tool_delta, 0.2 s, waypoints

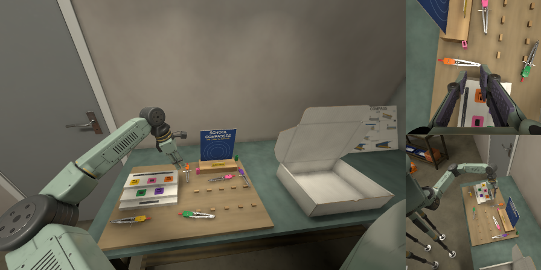R -105 422 469, 31 95 7, 23 -1 -97, 26. Base. Camera 562, 0 51 86, 100 0 0

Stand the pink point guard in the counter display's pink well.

R547483525504500492500 B500500500
